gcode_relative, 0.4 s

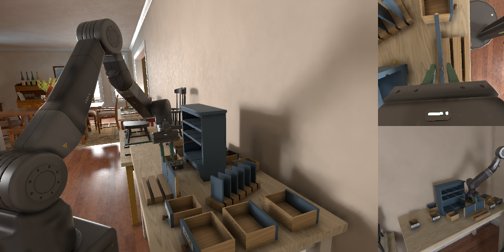R 118 511 924, 17 -20 -97, -76 -65 0, 28. Base. Camera 533 -231 1252, -38 90 -21, 93 38 -4

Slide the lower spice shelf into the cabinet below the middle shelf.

G91 G1 X-1.1 Y1.4 Z-41.7
